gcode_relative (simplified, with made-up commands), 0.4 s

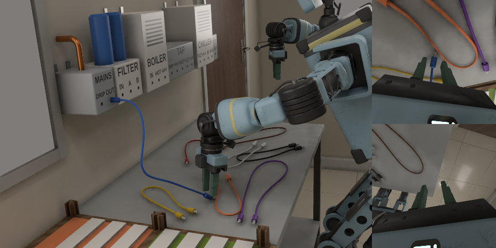R 370 -340 230, 0 1 -100, 44 -90 -1, 35. L 407 497 40, 7 9 -99, -78 63 0, 35. Base. Camera -46 1656 613, 39 -88 -28, -92 -39 -7

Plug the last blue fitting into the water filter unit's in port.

T2 G91 G1 X3.4 Y4.3 Z-13.6
